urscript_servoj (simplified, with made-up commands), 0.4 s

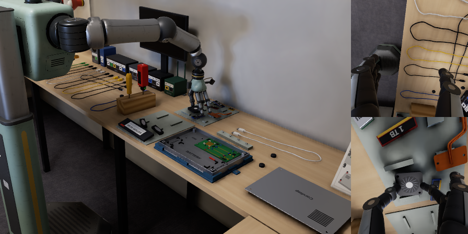R joints 93 25 -128 51 -60 25 -131, 670 -325 820, 0 1 -100, -30 -96 -1, 42, tips 0 -28 145, 23 89 140, 0 31 146, -23 90 139. L joints 139 78 -137 134 -85 7 -38, 357 378 964, 0 0 -100, 100 0 0, 126, tips 0 76 145, 23 -74 147, 0 -74 147, -23 -74 147. Torso joints 728. Base. Camera -644 -1365 1532, 68 60 -42, 68 -74 2
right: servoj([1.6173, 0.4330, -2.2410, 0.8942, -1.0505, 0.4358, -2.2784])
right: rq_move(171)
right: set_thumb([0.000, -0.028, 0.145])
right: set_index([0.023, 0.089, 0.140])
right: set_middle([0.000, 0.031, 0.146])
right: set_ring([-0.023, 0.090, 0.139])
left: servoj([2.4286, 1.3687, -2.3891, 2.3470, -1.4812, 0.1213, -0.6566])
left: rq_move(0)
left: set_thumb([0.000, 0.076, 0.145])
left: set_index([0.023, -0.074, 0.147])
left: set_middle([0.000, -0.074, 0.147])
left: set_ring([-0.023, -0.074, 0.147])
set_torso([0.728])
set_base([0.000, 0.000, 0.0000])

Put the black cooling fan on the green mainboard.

right: servoj([1.6507, 0.4439, -2.2372, 0.9199, -1.0747, 0.4386, -2.2782])
right: rq_move(201)
right: set_thumb([0.000, -0.024, 0.144])
right: set_index([0.023, 0.086, 0.142])
right: set_middle([0.000, 0.025, 0.145])
right: set_ring([-0.023, 0.091, 0.138])
set_base([0.000, 0.000, 0.0003])
